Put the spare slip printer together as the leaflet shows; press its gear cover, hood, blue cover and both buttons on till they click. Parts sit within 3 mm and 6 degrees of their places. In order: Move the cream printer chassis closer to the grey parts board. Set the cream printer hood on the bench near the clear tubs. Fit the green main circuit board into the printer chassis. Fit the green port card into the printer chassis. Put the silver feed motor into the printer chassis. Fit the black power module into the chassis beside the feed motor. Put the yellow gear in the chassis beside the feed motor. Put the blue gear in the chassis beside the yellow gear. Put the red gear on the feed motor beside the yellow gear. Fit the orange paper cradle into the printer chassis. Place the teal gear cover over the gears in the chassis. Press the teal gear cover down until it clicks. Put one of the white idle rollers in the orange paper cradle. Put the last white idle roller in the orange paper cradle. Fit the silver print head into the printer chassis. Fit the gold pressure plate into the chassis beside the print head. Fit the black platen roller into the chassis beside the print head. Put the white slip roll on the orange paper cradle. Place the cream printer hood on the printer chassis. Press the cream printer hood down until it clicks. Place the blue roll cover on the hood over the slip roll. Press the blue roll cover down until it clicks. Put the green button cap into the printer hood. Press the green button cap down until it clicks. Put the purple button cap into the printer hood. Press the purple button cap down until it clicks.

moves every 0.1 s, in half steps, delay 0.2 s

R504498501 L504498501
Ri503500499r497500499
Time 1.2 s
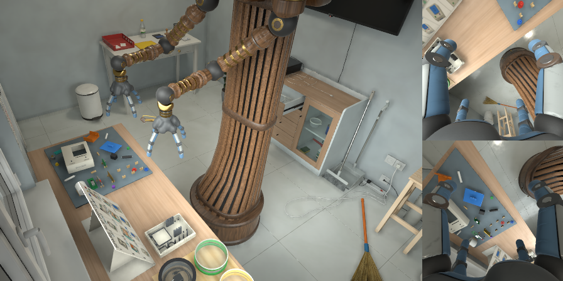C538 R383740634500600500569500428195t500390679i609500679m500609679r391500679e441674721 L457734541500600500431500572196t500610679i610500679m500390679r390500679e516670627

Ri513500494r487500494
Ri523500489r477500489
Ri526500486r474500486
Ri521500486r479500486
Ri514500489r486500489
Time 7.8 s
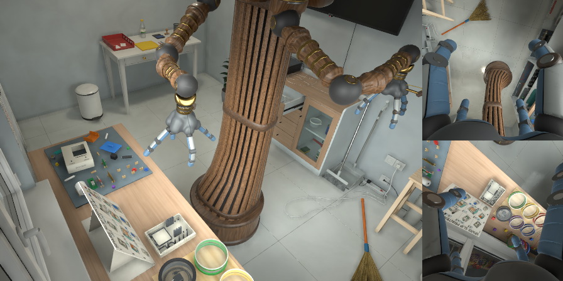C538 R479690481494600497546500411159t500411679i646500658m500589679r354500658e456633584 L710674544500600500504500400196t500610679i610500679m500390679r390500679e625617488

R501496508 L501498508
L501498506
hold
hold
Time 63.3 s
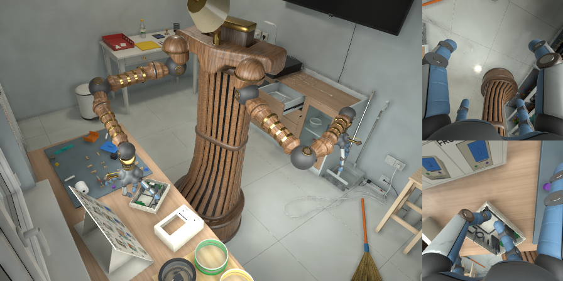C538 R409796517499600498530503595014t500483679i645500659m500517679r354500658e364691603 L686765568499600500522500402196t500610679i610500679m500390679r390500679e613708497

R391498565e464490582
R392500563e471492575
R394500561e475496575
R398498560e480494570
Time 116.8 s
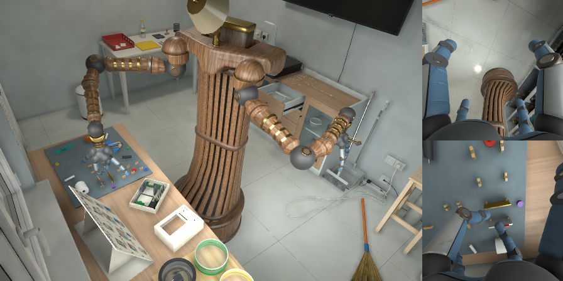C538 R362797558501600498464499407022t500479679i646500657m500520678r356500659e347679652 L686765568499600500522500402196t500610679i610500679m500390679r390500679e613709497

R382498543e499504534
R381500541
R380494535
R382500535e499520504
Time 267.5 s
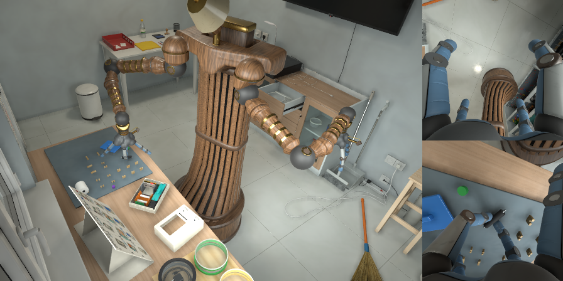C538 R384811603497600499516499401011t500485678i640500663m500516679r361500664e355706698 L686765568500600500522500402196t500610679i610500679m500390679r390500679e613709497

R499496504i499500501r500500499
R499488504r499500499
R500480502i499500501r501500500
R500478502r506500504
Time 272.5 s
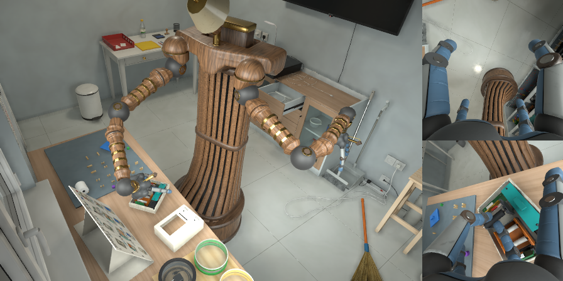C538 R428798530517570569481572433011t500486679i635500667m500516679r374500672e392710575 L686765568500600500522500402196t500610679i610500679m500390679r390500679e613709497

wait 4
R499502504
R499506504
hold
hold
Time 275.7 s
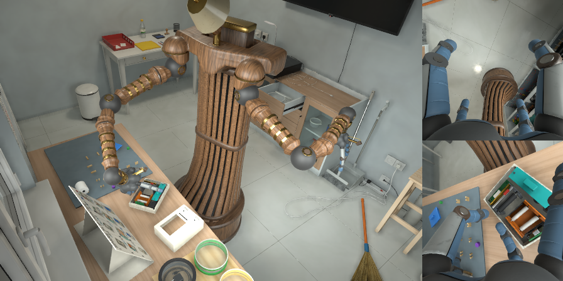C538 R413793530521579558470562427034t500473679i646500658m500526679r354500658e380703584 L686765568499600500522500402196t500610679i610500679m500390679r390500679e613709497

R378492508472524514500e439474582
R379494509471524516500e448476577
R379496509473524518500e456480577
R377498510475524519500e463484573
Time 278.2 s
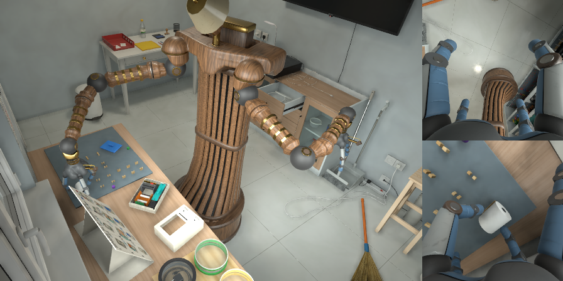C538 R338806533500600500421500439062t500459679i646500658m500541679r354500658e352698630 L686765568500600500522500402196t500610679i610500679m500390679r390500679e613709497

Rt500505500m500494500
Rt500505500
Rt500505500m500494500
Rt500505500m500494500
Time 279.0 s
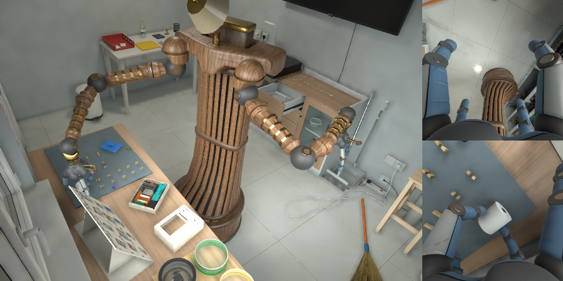C538 R338806533500600500421500439051t500465679i646500658m500535680r354500658e352698629 L686765568500600500522500402196t500610679i610500679m500390679r390500679e613709497

Ri492500506r508500506
Ri492500506m500487495r508500506
R500492502t500508497i492500506r508500505
R500486502i492500505r508500505
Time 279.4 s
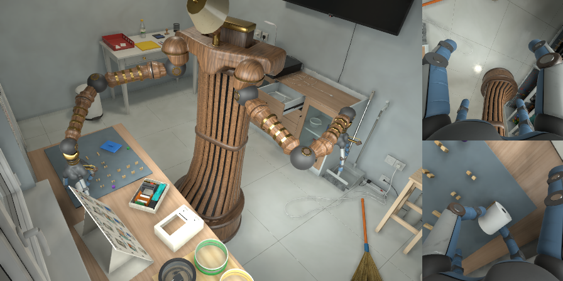C538 R338806533500600500421500439048t500466678i638500664m500534679r363500664e352698629 L686765568500600500522500402196t500610679i610500679m500390679r390500679e613709497

R499482504i492500505r508500505
R499478504i492500505r508500505
R500478502i492500505r508500504
R500482502i493500504r508500504
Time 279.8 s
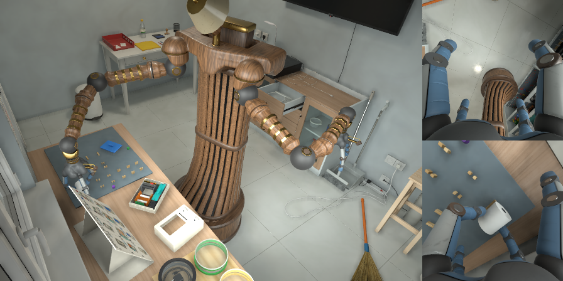C538 R338803533500600500421500439048t500466679i628500671m500534679r373500671e352697630 L686765568500600500522500402196t500610679i610500679m500390679r390500679e613709498

R500490502r507500504
hold
hold
R504490503
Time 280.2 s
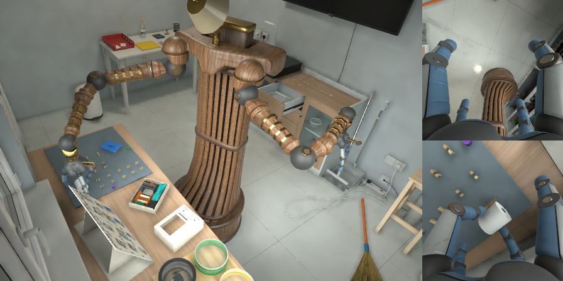C538 R338801533500600500421500439048t500466679i620500675m500534679r382500675e352695631 L686765568500600500522500402196t500610679i610500679m500390679r390500679e613709497

R511482506500498500500i498500500r502500501
R529478508500494500500e497482504
R549482511500492500500i498500501e497480506
R567486514498490500500i498500501e497484510
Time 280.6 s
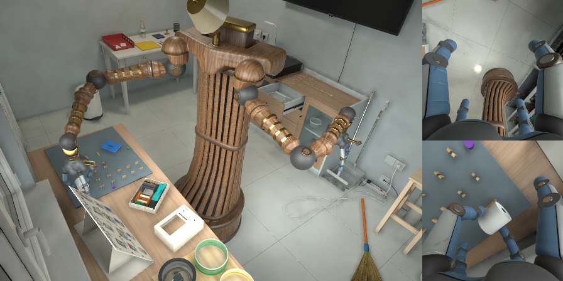C538 R340798533500600500422500438048t500466679i618500676m500534679r384500677e351694631 L686765568500600500522500402196t500610679i610500679m500390679r390500679e613709497

R579488514498486498500e497488508
R585488514500484498500
R587492513500486498500
R588492509500486498500
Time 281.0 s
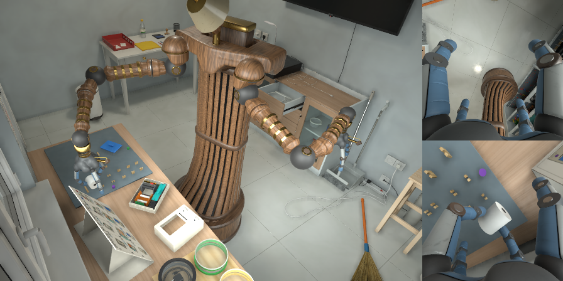C538 R356795535500600499428499431048t500466679i616500677m500534679r384500677e350689634 L686765568499600500522500402196t500610679i610500679m500390679r390500679e613709498

R588496509500484498500e505492480
R588496505500482498500
R587496499500482500500
R588498493498482500500
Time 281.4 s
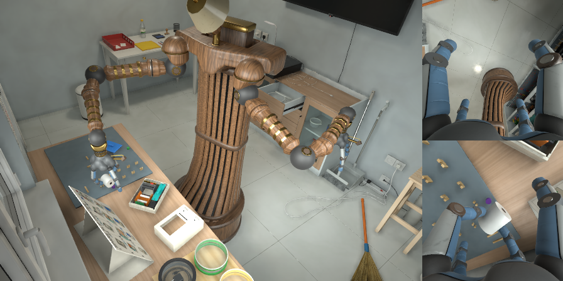C538 R376794537500600499437500422048t500466679i616500677m500534679r384500677e350688633 L686765568500600500522500402196t500610679i610500679m500390679r390500679e613709497

R587498488498482498500e514502458
R585498482500482498500e520502446
R582498476500482498500e523504443
R582498467498480498500
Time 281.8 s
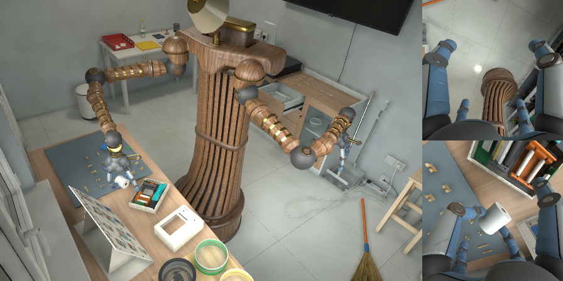C538 R395794534500600499448499414048t500466679i616500677m500534679r384500677e353688625 L686765568500600500522500402196t500610679i610500679m500390679r390500679e613709497

R578498463498480498500
R570500462498482498500e534510436
R560502462498482500500
R549502471498486500500
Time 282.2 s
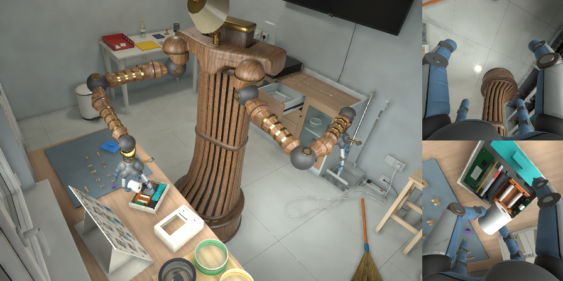C538 R413794526501600499462499408048t500466679i616500677m500534679r384500677e358690612 L686765568500600500522500402196t500610679i610500679m500390679r390500679e613709497

R535506479498490498500
R518510488
R507514497500498500500
hold
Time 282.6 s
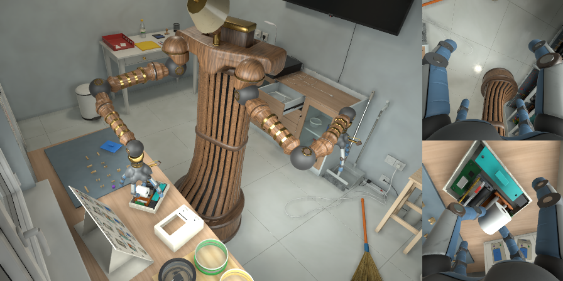C538 R423796519502600498471499404048t500466679i616500677m500534679r384500677e364692602 L686765568500600500522500402196t500610679i610500679m500390679r390500679e613709497

hold
R500498502498500500500
hold
hold
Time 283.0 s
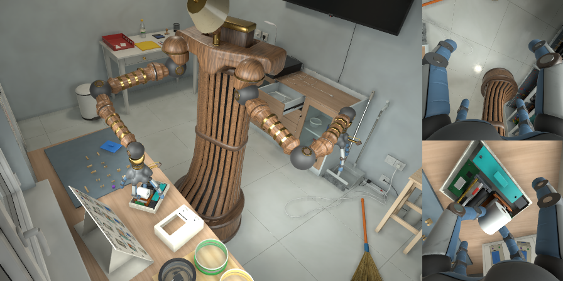C538 R424797519502600499472499404048t500466679i616500677m500534679r384500677e365693601 L686765568500600500522500402196t500610679i610500679m500390679r390500679e613709497

hold
R500500502
R500502502
R499502504
R499500504
R500502502
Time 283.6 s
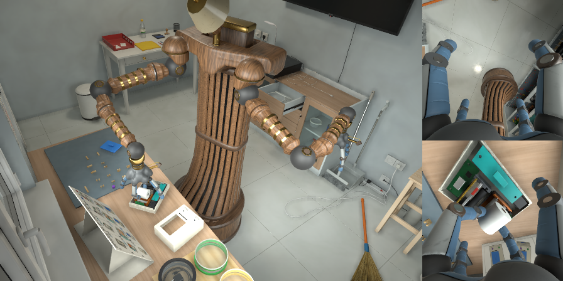C538 R424798519502600498472499404048t500466679i616500677m500534679r384500677e365694601 L686765568500600500522500402196t500610679i610500679m500390679r390500679e613709497

R500506502
R499506504
R499504504
R500502502
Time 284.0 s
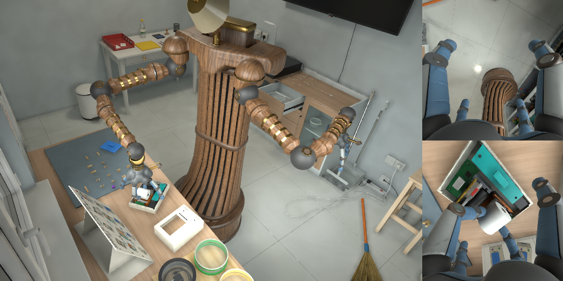C538 R424799519502600498472499404048t500466679i616500677m500534679r384500677e365695601 L686765568500600500522500402196t500610679i610500679m500390679r390500679e613709497

R500500502
hold
Rt500509496m501488495
hold
R499506504e505496491
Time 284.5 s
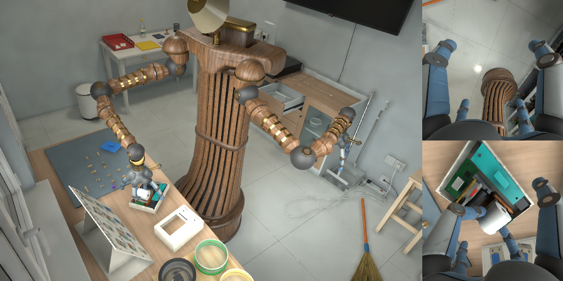C538 R424800519502600498472499404048t500466679i616500677m500534679r384500677e365695601 L686765568500600500522500402196t500610679i610500679m500390679r390500679e613709497

R499512504t500507498m500491497e505502493
R500508502t500502499m500497499
Rt500499500m500501500
Rt500499500
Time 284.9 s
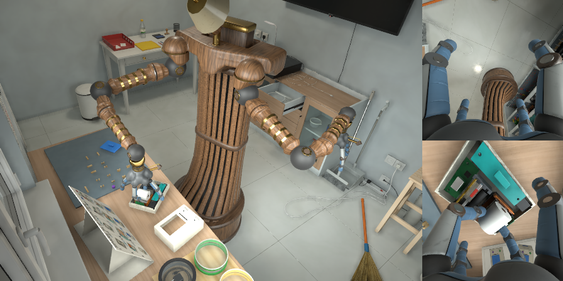C538 R424802519502600498472499404049t500466679i616500677m500534679r384500677e366695600 L686765568500600500522500402196t500610679i610500679m500390679r390500679e613709497

Rt500498500m500502500
Rt500498500m500502500
Rt500498500m500502500
Ri513500493m500502500r486500493
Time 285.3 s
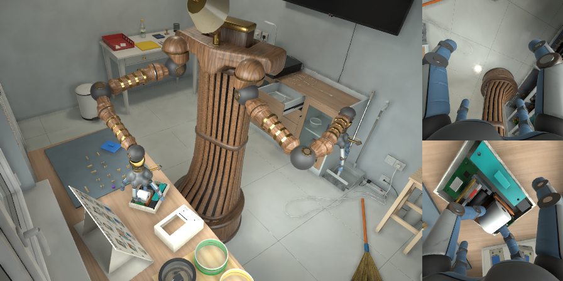C538 R424802519502600498472499404053t500464679i616500677m500536679r384500677e366695600 L686765568500600500522500402196t500610679i610500679m500390679r390500679e613709497

hold
Ri511500494
R500498502
R500492502m499502500
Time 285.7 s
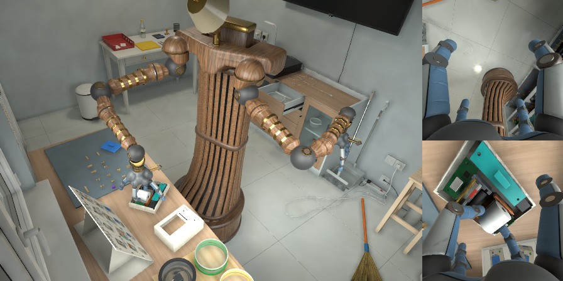C538 R424802519502600498472499404055t500462679i625500672m500537679r374500673e366695600 L686765568500600500522500402196t500610679i610500679m500390679r390500679e613709497

R500488502
R499484504t500499500i507500495m500501500r493500495
R499480504i512500492r488500491
R500474502i512500491r487500490
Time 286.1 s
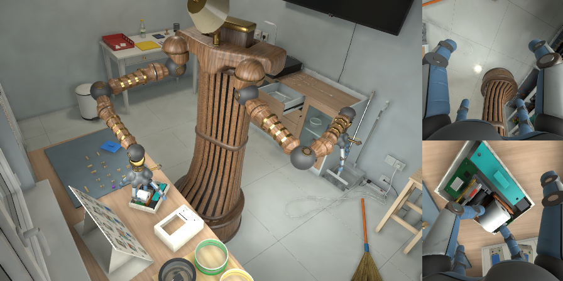C538 R424801519502600498472499404057t500462679i629500670m500539679r371500670e365695600 L686765568500600500522500402196t500610679i610500679m500390679r390500679e613709497

R500472502i509500493r490500492
R502472498500498500500i505500495r494500495
R509476493500494500500t500497500i504500497m500502500
R520484487500488500500t500492500m500508500r498500498e516490476
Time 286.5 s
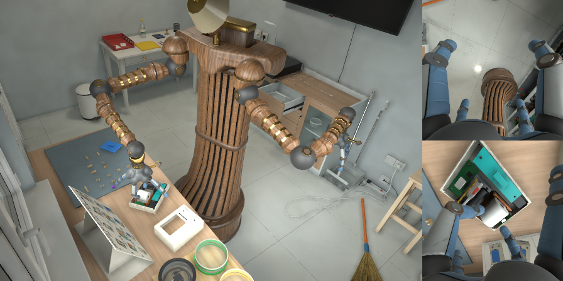C538 R424795519502600498472498404058t500461679i643500660m500539679r357500660e365692601 L686765568500600500522500402196t500610679i610500679m500390679r390500679e613709497

R529490478500482500500t500487500i501500499m500513500e523492465
R539494469500478502500t500484500m500517500e533496454
R546494464500474502500t500483500i501500499m500518500
R550494459500470500500t500483500i504500496m500518500
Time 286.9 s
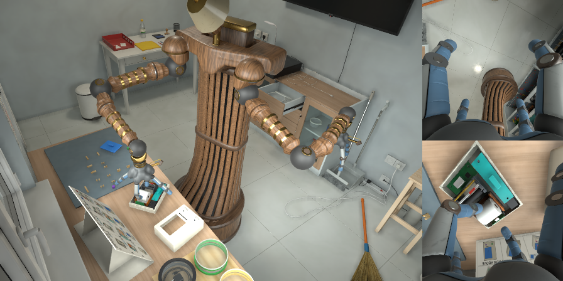C538 R428792515502600498480499402073t500453679i645500658m500546679r355500658e367690597 L686765568500600500522500402196t500610679i610500679m500390679r390500679e613709497

R552498459500470500500t500483500m500518500
R552498459500470500500t500483500m500518500e553504445
R552496459500470500500t500482500m500519500e552500449
R552496459500470502500t500485500m500516500e554502451
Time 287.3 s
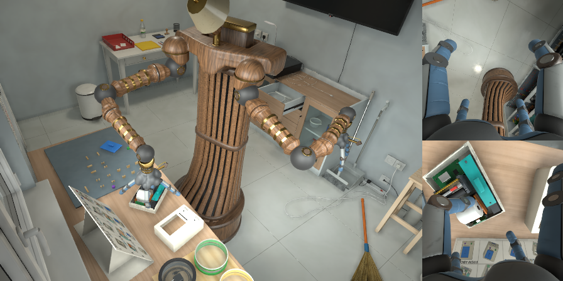C538 R440791505502600499505499400122t500429679i643500660m500570679r354500657e379691583 L686765568500600500522500402196t500610679i610500679m500390679r390500679e613709497

R550498459498468502500e553508455
R551498457498468500500m500505499e557512456
R553498457498470500500e559510458
R554498459498470500500e563510457
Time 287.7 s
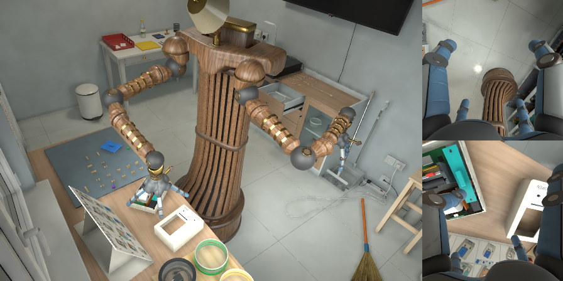C538 R451791496501600500527500404156t500412679i643500660m500587680r354500657e388692575 L686765568500600500522500402196t500610679i610500679m500390679r390500679e613709497

R552500459500470502500e567510459
R552500459498470502500e569508459
R552500459498470500500e565508467
R546500462498474500500e563510471
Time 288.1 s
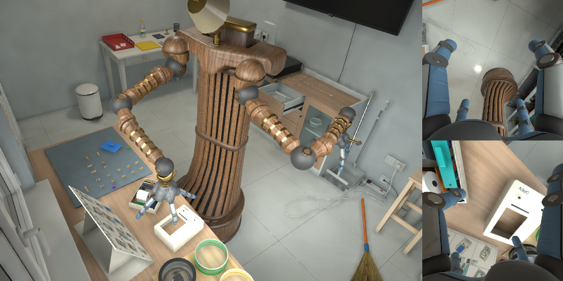C538 R464791484500600501552501414158t500411679i643500660m500589679r354500657e405694564 L686765568500600500522500402196t500610679i610500679m500390679r390500679e613709497

R541502468498476502500e560510474
R534504475498480502500e551512481
R527506482498486500500e543512484
R513510492
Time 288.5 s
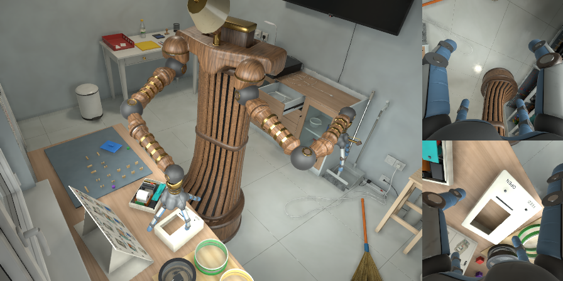C538 R473792476500600501567501426158t500411679i643500660m500589679r354500657e415695559 L686765568500600500522500402196t500610679i610500679m500390679r390500679e613709497

R502512500498498500500
hold
hold
hold
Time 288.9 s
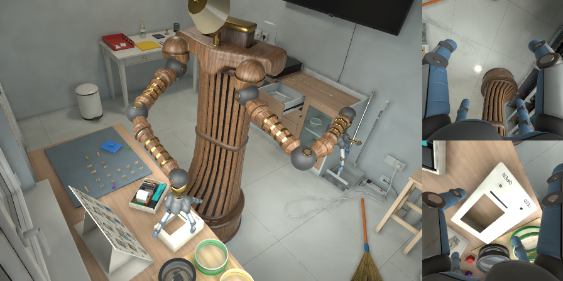C538 R477795473500600500572500430158t500411679i643500660m500589679r354500657e420697557 L686765568500600500522500402196t500610679i610500679m500390679r390500679e613709497

hold
R500512502
R500528502
R499538504
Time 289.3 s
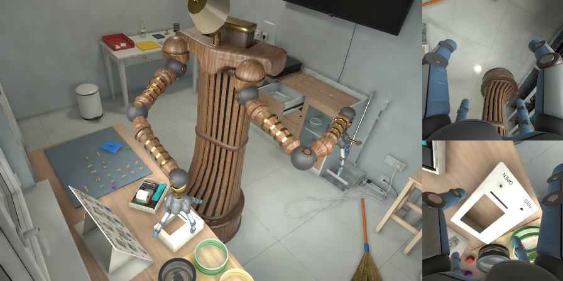C538 R477795473500600500572500430159t500411679i643500660m500589679r354500657e420697557 L686765568500600500522500402196t500610679i610500679m500390679r390500679e613709497

R499542504
R500534502e521518495
R500518502
R499506504
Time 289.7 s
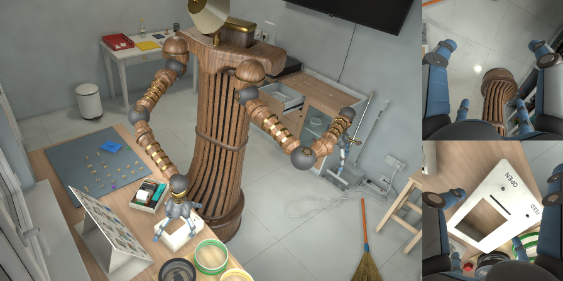C538 R477804473500600500572500430158t500411679i643500660m500589679r354500657e421703558 L686765568500600500522500402196t500610679i610500679m500390679r390500679e613709497

hold
hold
Rt500503499i503500497m500497500
Rt500506499m500494500
hold
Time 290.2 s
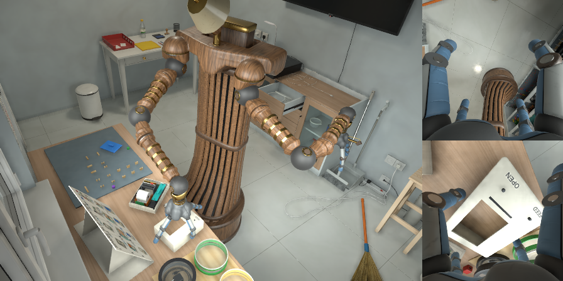C538 R477806474500600500572500430157t500412679i643500660m500589679r354500657e422703557 L686765568500600500522500402196t500610679i610500679m500390679r390500679e613709497

Rm500494500
Rt500497500m500494500
Rt500498501m500498501
Rt500504501i502500498m500492501r503500503
